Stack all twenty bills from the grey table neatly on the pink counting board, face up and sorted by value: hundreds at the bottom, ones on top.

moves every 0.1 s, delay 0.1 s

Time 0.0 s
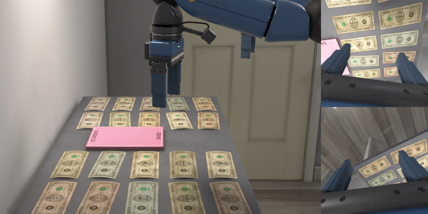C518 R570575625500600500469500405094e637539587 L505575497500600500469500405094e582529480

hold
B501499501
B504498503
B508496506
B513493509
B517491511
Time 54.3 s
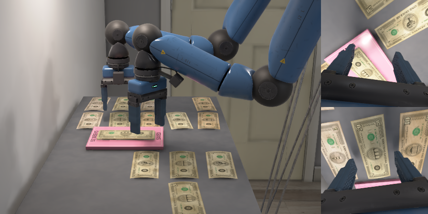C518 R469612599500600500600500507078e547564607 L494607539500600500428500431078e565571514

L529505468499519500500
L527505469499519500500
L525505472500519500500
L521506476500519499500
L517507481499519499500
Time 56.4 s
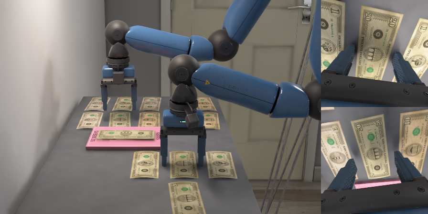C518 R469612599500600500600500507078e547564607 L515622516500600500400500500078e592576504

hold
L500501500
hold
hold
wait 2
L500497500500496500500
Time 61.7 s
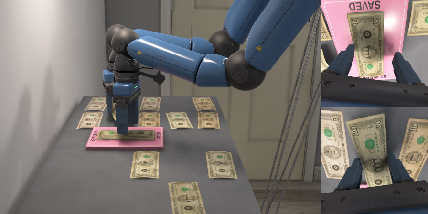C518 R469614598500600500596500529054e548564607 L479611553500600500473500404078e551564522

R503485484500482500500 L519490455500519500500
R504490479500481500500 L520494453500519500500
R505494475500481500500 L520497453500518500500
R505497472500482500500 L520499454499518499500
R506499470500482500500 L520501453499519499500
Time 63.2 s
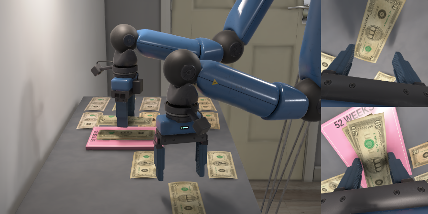C518 R477610558500600500519500598054e549562592 L513612477499600501402500480078e585575501

R500500498500489500500 L505501487499512499500
R500500500500494500500 L502500495499507499500
hold
hold
hold
R501505500 L500509501
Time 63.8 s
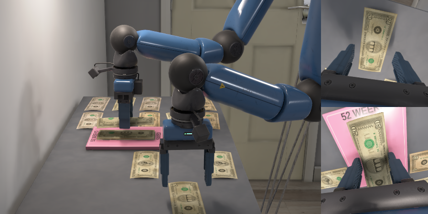C518 R477610558500600500505500600054e549562591 L515612472500600500400500494078e586575501

R501511500 L499519501
R500513500 L499521501
R500511500 L500517501
R500507500 L500511501
R500503500499500500524 L500505500500500501476
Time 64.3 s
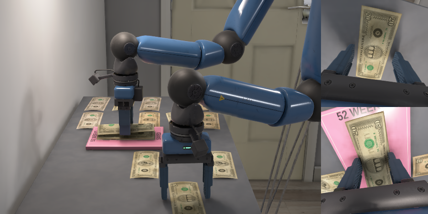C518 R477616558500600500505500600054e549562591 L515621472501600500400501494078e587576502

hold
R501501501 L500501500
R500501500
hold
hold
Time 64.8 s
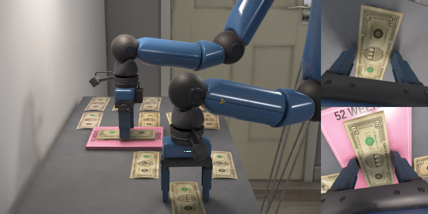C518 R477616558500600499505501600077e550563591 L515622472500600500400500494066e588576502

hold
hold
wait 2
R500497500500504500500 L499497500500496500500
R500494500501508500500 L499491501500492500500
R501490501501513500500 L497483507500487501500
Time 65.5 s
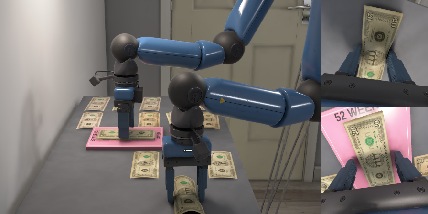C518 R477615558500600500511500599078e549562591 L514620472500600500401500488054e587576501

R501486503500517500500 L494477515500483500500
R502485507500518500500 L488477527500481500500
R504487510500519500500 L484482538500481500500
R506491515500519500500 L481488544500482500500
R507494521500519500500 L480493547501482500500
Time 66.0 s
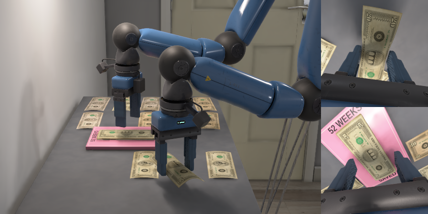C518 R478608561500600500542500591078e550563592 L508610486500600499409500458054e584575502

R508497525500519500500 L480496547501481500500
R511499528500519499500 L480497547501481500500
R512499530500519499500 L480497547501481500500
R511500532500519500500 L480497547500481500500
R511502532500518500500 L481498546500481500500
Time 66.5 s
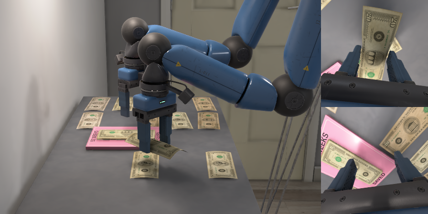C518 R484607578500600500575500567078e558569601 L496608515500600499433500426054e571573506

R512504532500518500500 L481499546501481500500
R511505530500519500500 L480501547501481500500
R510506527501519500500 L480503547501481501500
R509506523501519500500 L480504546501482501500
R507506519500519500500 L480503545501482500500
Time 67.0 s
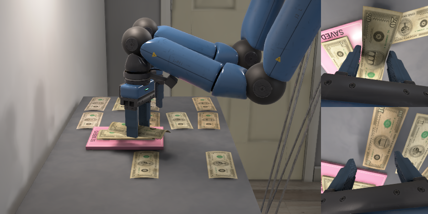C518 R490610593500600500592500539078e565571606 L486609538500600500460500408054e561569513

R505505514500519500500 L482502542500481500500
R504504509500518499500 L484502537500481500500
R502502505500515500500 L489501524501484501500
R501501502500512500500 L494500512501488501500
hold
